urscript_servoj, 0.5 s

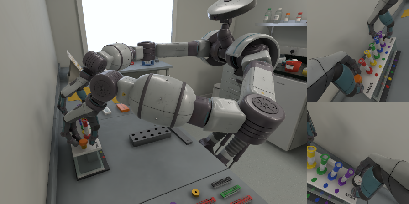R joints 117 3 -89 58 61 -63 46, 943 194 150, 1 -1 -100, 97 26 1, 44, tips 22 26 153, 34 90 155, 9 90 155. L joints 94 58 -55 84 72 -65 6, 861 434 149, 0 0 -100, -97 26 0, 34, tips 22 -31 153, 33 -85 155, 8 -85 155. Torso joints 429. Base. Camera 703 1021 544, -15 -90 -40, -99 16 1
servoj([2.0365, 0.0437, -1.5502, 1.0092, 1.0731, -1.0984, 0.8107]) # right
rq_move(161) # right
set_thumb([0.022, 0.026, 0.153]) # right
set_index([0.034, 0.090, 0.155]) # right
set_middle([0.009, 0.090, 0.155]) # right
servoj([1.6378, 1.0150, -0.9615, 1.4612, 1.2612, -1.1375, 0.0994]) # left
rq_move(183) # left
set_thumb([0.022, -0.031, 0.153]) # left
set_index([0.033, -0.085, 0.155]) # left
set_middle([0.008, -0.085, 0.155]) # left
set_torso([0.429])
set_base([0.000, 0.000, 0.0000])

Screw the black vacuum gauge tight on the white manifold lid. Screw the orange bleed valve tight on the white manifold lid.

servoj([2.0013, 0.0426, -1.4510, 0.8190, 1.5935, -0.9785, -0.2358]) # right
set_index([0.034, 0.091, 0.155]) # right
servoj([1.6573, 0.9676, -1.0105, 1.5798, 0.8086, -1.4046, 0.9551]) # left
set_base([0.000, 0.000, -0.0001])
